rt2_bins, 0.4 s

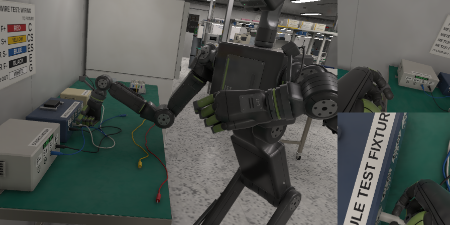R 498 -478 43, 71 29 -64, -41 -57 -71, 0, tips 16 36 106, 18 57 108, 7 45 63, -10 43 56, -22 42 51. L 418 204 335, -11 -81 -58, -98 19 -8, 14, tips 17 -27 107, 18 -67 108, 6 -44 74, -10 -40 66, -21 -39 60. Base. Camera 831 623 512, -56 -77 -31, -83 55 13

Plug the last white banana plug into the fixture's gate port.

0 125 129 127 128 128 128 255 128 131 126 129 126 126 128 128 128 128 128 128 128 128 128 128 128 128 128 128 128 218 128 128 128 128 128 128 128 128 128 128 128 128 128 128 128 128 128 128
